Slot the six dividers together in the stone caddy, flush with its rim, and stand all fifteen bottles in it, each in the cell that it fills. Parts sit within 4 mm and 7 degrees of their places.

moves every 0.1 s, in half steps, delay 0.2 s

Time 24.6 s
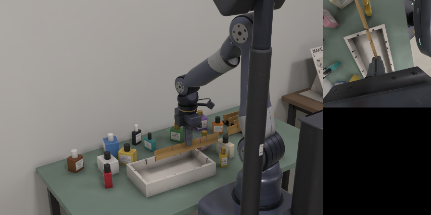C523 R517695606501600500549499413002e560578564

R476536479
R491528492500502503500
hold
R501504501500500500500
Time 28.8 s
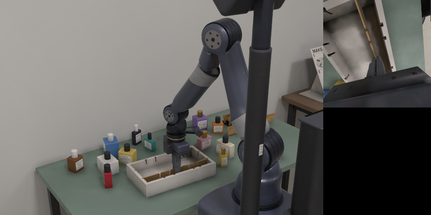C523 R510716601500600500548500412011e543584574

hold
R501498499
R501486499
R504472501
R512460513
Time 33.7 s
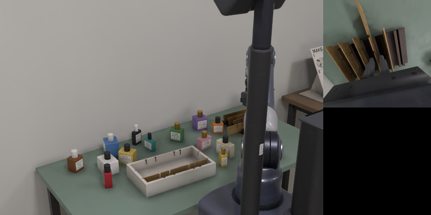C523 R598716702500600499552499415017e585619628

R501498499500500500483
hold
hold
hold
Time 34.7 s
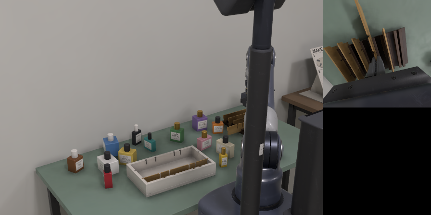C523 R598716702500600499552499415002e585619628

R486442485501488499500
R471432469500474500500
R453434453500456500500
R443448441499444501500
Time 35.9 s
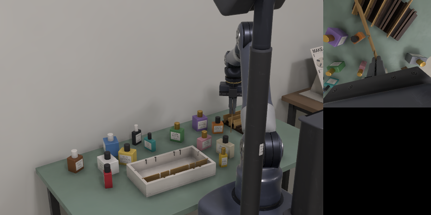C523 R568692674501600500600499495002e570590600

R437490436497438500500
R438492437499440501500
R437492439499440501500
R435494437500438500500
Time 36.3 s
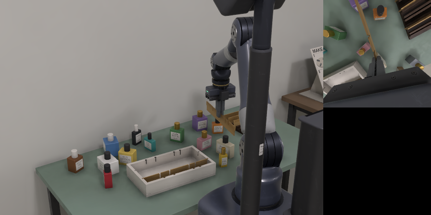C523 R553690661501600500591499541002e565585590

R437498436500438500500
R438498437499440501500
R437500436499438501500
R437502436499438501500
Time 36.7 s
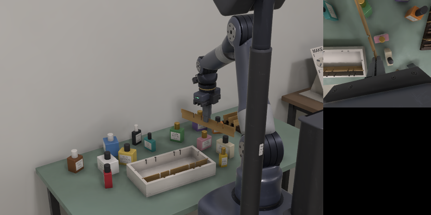C523 R539689647501600500562499578002e561582581

R437506436499438501500
R438508440500440500500
R437512439500440500500
R438516437499440501500
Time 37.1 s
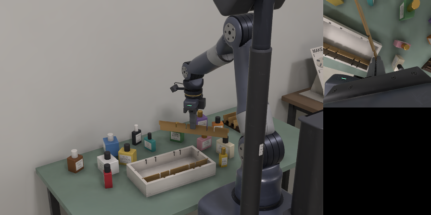C523 R524690634501600500519500598002e558580575

R438522437499440501500
R443528441499442501500
R452536452499452501500
R462540464499464501500
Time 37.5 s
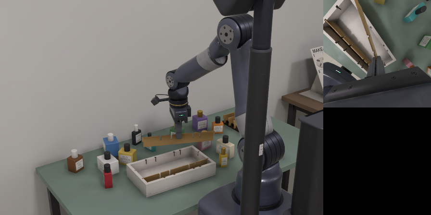C523 R509695620501600501473500596002e552581573

R480534480500482500500
R495524493500494500500
R501512499
hold
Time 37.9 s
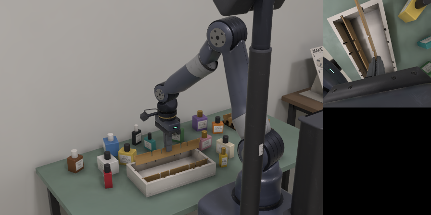C523 R502702614501600501452500588002e546583575

hold
hold
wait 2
R503500503
hold
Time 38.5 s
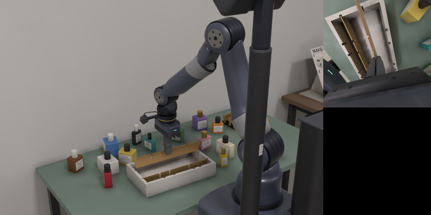C523 R502704614501600500452500588002e546583575

hold
R503498500
hold
R503500500
R500504500499500501500
R500508500
R500510500500500503500
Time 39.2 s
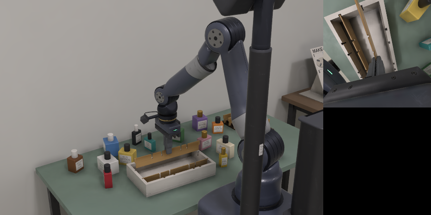C523 R503704614500600500452500588002e546584575

R500510500
R501510501499500501500
R503510500
R503510500499500501500
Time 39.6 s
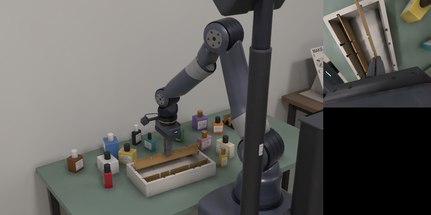C523 R502706614499600500452500588002e544584577

R501510499
R500510500
R503510500
R504508501
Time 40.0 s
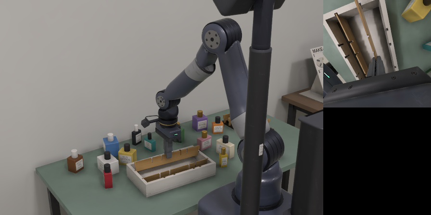C523 R502709614499600499452500588002e543585578

R504506501
R504504501501500499500
R503506500
R503508500501500499500
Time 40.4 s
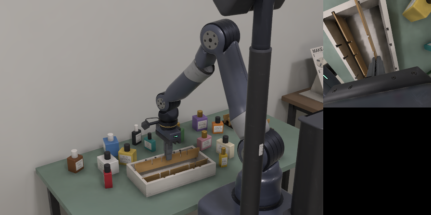C523 R502710614499600499452500588002e542586579

R501510499503500497500
R501510499
R503510500
R503510500
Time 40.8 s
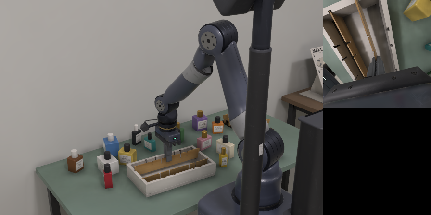C523 R502713614501600501452500588002e540587579

R503510500
R503510500
R503508500
hold
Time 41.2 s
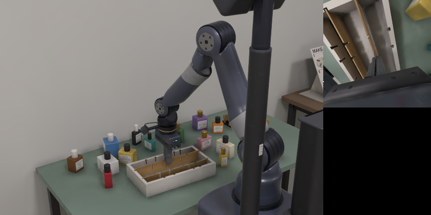C523 R502715614501600501452500588002e539588581

R503502500
hold
hold
hold
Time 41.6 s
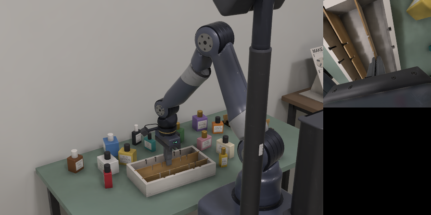C523 R502716614500600501452500588002e539588581

R501500501500500500511
hold
hold
R501498499
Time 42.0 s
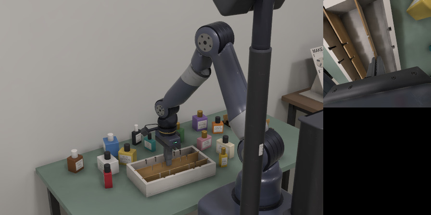C523 R503716614500600500452500588013e539588581

R501492499
R501480499
R506468505
R518462513
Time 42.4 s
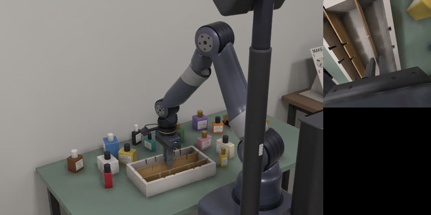C523 R503715614501600501452500588013e540587580

R536464529
R561466549
R579472565500498500504
R590478574
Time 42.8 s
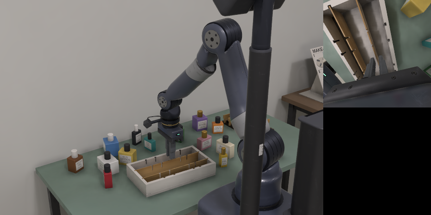C523 R508707619500600501452500588013e548584579

R591484575
R591488578
R591490578
R591494575500498497500
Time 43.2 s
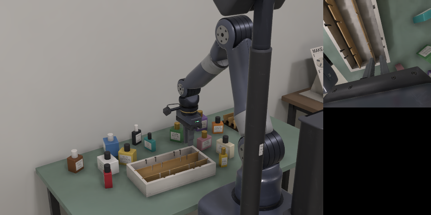C523 R528703634500600500451500587017e557583583

R593494576
R593496579500498500500
R593498579
R593500579
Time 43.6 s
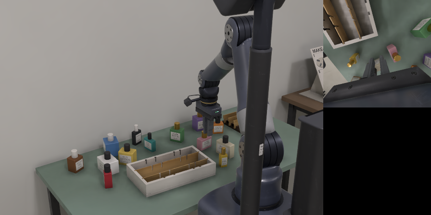C523 R548701651500600500450500587017e564586591

R593502576
R593504576501498499500
R593504579
R591508578
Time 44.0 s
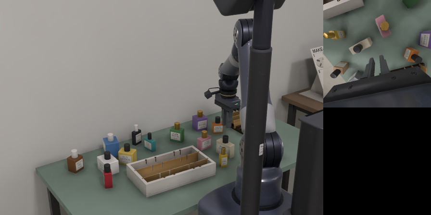C523 R569701667500600499449500586017e572591602

R590512574
R587514571
R575516563501498499500
R561520551
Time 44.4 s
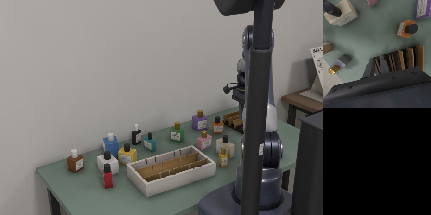C523 R589703684500600499449500586017e581601614

R542520537
R527518521
R510512509
hold
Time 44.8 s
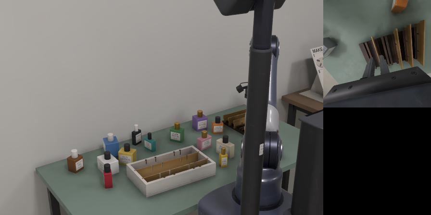C523 R602708694500600499448501585017e586610621

hold
hold
hold
hold
R500498497
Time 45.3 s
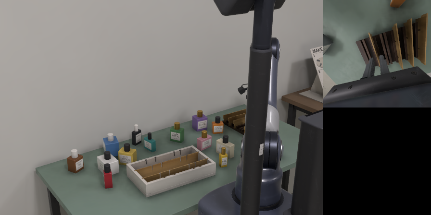C523 R602709694501600500448500586017e587610622

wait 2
R500508497
R500518497
R499524499
R499526499
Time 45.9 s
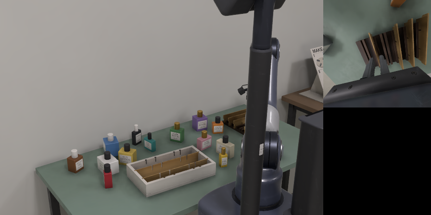C523 R602711694501600500448500586017e587611622

R500522497
R500514497
hold
hold
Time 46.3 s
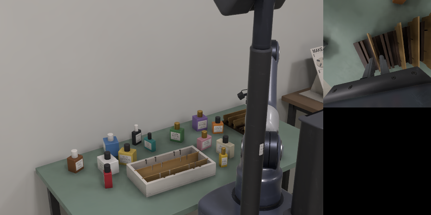C523 R602716694500600500448500586017e587613624

R501500499500500500483
hold
hold
R499498499
hold
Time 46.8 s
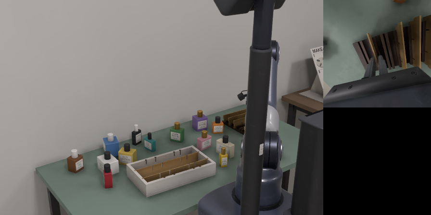C523 R602716694500600500448501586003e587613624

hold
hold
R500484497
R498466496501498501500
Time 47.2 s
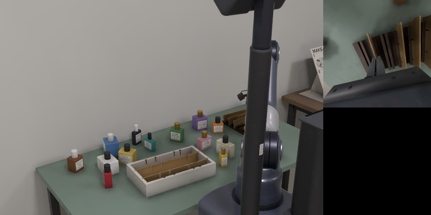C523 R602716694500600500448501586002e587613624

R486448485501494501500
R470438471500488500500
R443442450500478500500
R422448431500470500500
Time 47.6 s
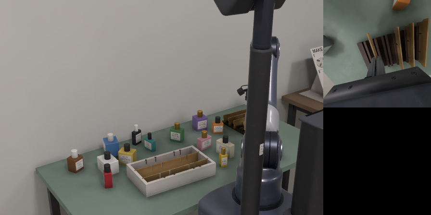C523 R599706691500600500444500583002e585606618

R414460422500466500500
R410468418497462500500
R409474419497462500500
R409478419499464501500
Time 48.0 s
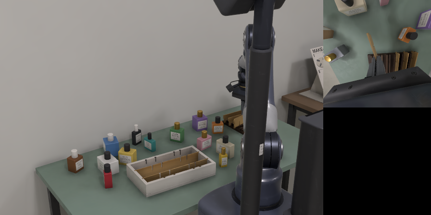C523 R580697676500600500425500566002e575593604

R407482418499464501500
R408486416500462500500
R409488419500462500500
R407490418499462501500
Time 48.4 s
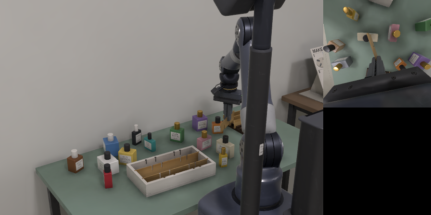C523 R560693659501600501409500542002e568585590

R407492418499464501500
R407494418499464501500
R409496419499462501500
R409498419499462501500
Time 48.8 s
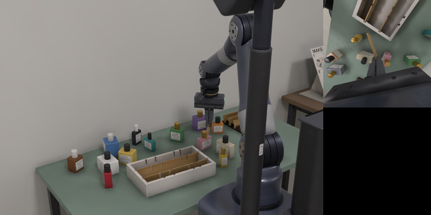C523 R538692641501600501401501515002e562581578

R407502418499464501500
R407504421499464501500
R409508419499462501500
R407514418499462501500
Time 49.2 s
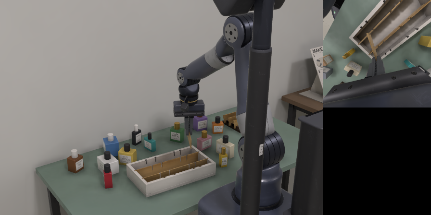C523 R518692624501600501401501487002e557579571

R409520422499464501500
R416524429499468501500
R431530442499474501500
R448534456499480501500
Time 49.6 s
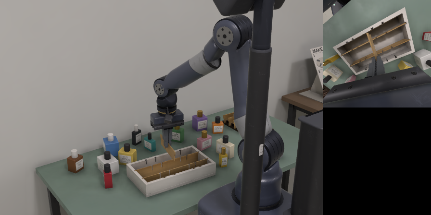C523 R498696607501600501408501460002e548581569

R472532478500488503500
R491524492
R499514499
R500504500
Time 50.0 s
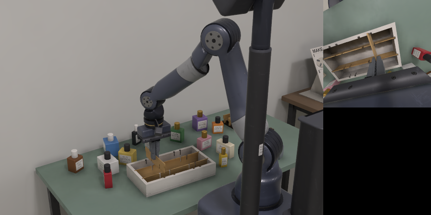C523 R490703601500600501413500451002e541584570

hold
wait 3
R503500503
hold
hold
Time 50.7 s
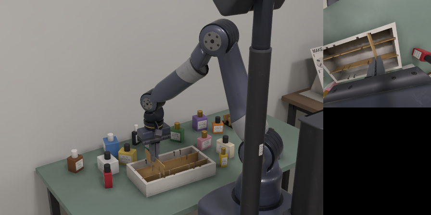C523 R490704601500600501413500452002e541584570

R503498500
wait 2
R501504501497500497500
R503508500494500498500
R501510501496500499500
R501510501499500499500
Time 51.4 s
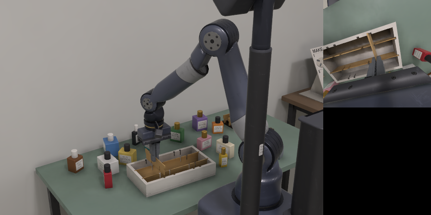C523 R490704601501600499413500451002e540584571

R501512501499500499500
R503510500
R503510500499500499500
R503510500
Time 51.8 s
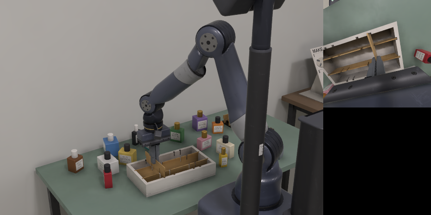C523 R490707601502600497413500452002e538586573

R501510501499500499500
R501510501
R501508501
R501506501501500501500
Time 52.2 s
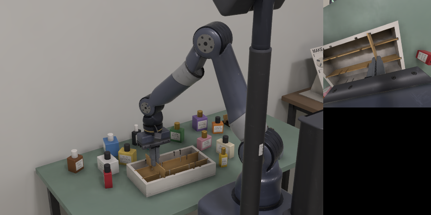C523 R490709601503600496412500452002e536587574

R501504501503500503500
R500504500504500504500
R501506499504500504500
R501508499506500502500
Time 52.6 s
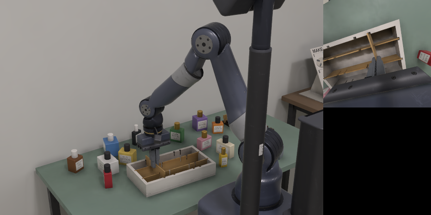C523 R490711601501600497412500452002e536587574

R504510498
R504510498
R503510500
R503510500
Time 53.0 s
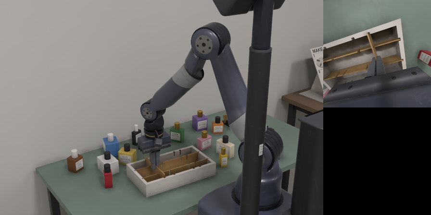C523 R490713601500600501412500452002e535587574

R501510501
R501508501
R501506501
R503502500
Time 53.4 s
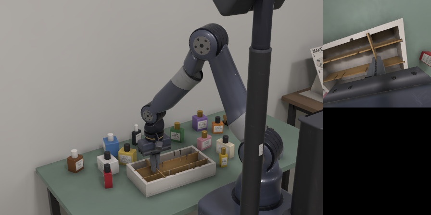C523 R490715601500600501412500452002e533588575

hold
hold
R503500500500500500511
hold
hold
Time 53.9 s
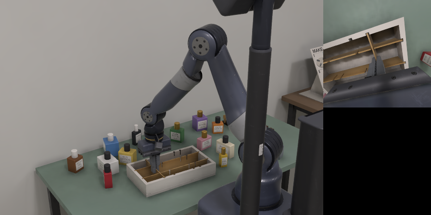C523 R490716601500600500412500452002e533589575

hold
R500494500
R500482500
R504468504500502500500
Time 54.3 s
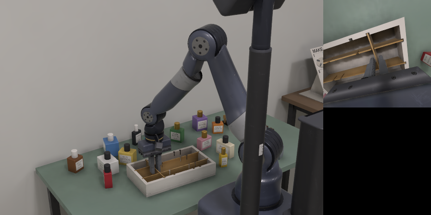C523 R490716601500600500412500452013e533588575

R518462516500506500500
R535462533500512500504
R555468559500524500500
R571474579500532500500
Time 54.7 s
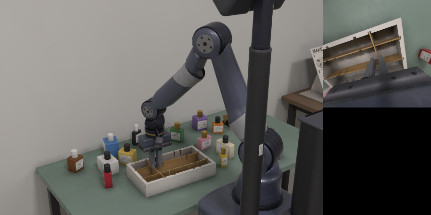C523 R494708605500600500410500456017e540585573

R582480588500534500500
R585484591500536500500
R584486593500536500500
R584490593501536499500
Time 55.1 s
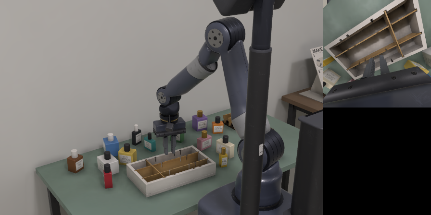C523 R509704620500600500403500477017e549583579

R584492593501536499500
R585494594501538499500
R587496595501538499500
R585496594501538499500
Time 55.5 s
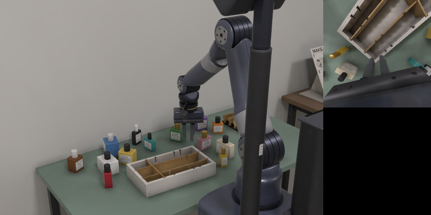C523 R527702640499600500400499504017e556585587

R585498594501536499500
R584500593501536499500
R584500595501538499500
R585502594500538500500
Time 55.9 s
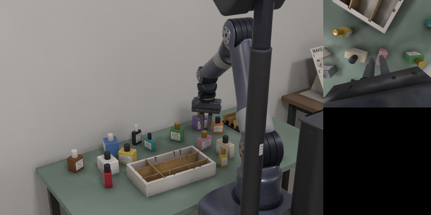C523 R549701663500600500406500535017e562589598

R584504593500536500500
R584506593501536499500
R582508591501536499500
R582510591501536499500
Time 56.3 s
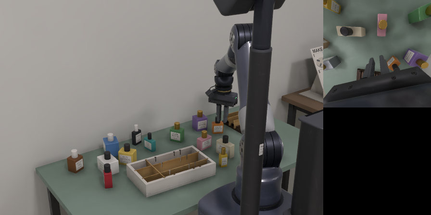C523 R568702683500600499420500560017e570598611

R582514588501536499500
R573516580501532499500
R561518567500526500500
R547518550500520500500
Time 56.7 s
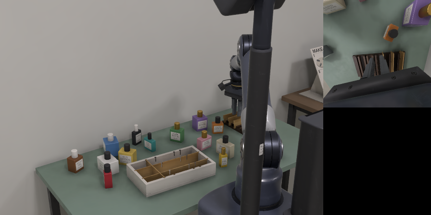C523 R584704700500600499437501577017e578613625

R527516529503512500500
R514514515503506500500
R504506504
hold
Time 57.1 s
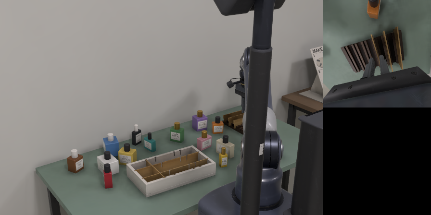C523 R593709710500600499447500585017e582623631

hold
hold
hold
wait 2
R497498497
